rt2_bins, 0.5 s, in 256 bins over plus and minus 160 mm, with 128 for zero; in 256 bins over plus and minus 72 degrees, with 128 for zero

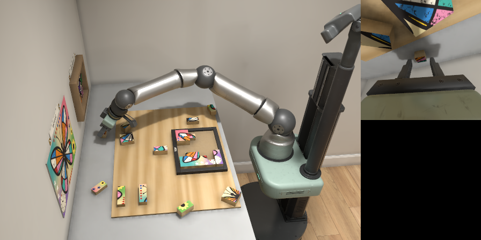R 805 -67 35, 50 -19 -85, 36 93 0, 47. Base. Camera 597 1153 1066, -8 -77 -63, -100 10 1

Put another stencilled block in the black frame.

0 128 128 127 128 128 128 208 128 128 128
